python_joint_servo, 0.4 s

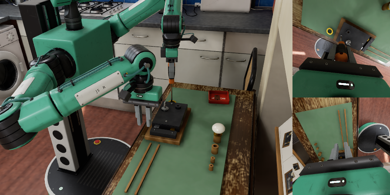R joints 101 66 -80 109 101 -107 -47, 518 -373 972, 1 0 -100, -100 -3 -1, 19. L joints 122 18 -106 102 119 -79 94, 502 0 964, 0 0 -100, 29 -96 0, 31. Torso joints 473. Base. Camera 786 -1013 1469, -32 80 -51, 94 35 -5
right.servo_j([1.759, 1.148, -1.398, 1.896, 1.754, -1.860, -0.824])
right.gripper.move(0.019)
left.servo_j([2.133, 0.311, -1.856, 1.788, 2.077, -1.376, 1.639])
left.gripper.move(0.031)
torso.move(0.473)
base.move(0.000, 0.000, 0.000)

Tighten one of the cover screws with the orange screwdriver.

right.servo_j([1.757, 1.148, -1.399, 1.896, 1.753, -1.858, -0.824])
left.servo_j([2.198, 0.289, -1.943, 1.797, 2.128, -1.298, 2.223])
left.gripper.move(0.000)
torso.move(0.474)
